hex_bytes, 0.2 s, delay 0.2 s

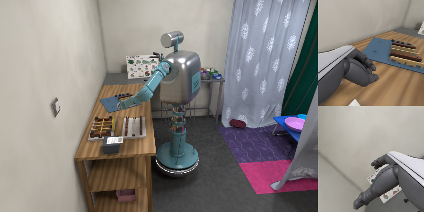R -83 618 2375, -95 -7 30, 31 -11 94, 96, tips 15 -12 123, 21 106 124, 4 106 125. L -320 928 1720, 29 70 65, 91 1 -41, 8, tips 15 -36 123, 21 -60 124, 4 -60 125. Base. Camera 1020, -1 47 88, 100 1 0

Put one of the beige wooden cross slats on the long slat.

8008008008008008000008008008008008008008008008008D27048CA75A7C08AEDDC800800800800800800800800800800800800
